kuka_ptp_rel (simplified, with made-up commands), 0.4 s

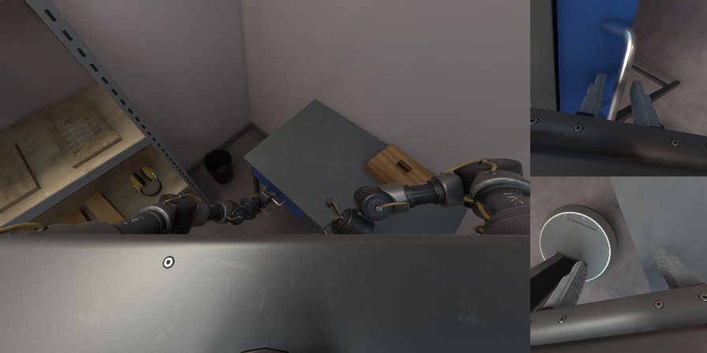R joints 51 43 -113 124 -45 -56 116, 263 -232 882, 14 10 -99, 58 -82 0, 88. L joints 31 3 -107 46 13 -15 -26, 455 -33 717, 50 -49 -71, -51 50 -70, 33. Torso joints 944. Base. Head 0 63. Camera 115 -1 1619, 45 0 -89, 0 -100 0

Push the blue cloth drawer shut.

R: PTP_REL {A1 0.00, A2 0.15, A3 0.06, A4 -0.18, A5 0.27, A6 0.28, A7 -0.42}
L: PTP_REL {A1 0.01, A2 0.02, A3 0.02, A4 0.01, A5 -0.09, A6 -0.01, A7 0.01}
L: GRIP(32.8)
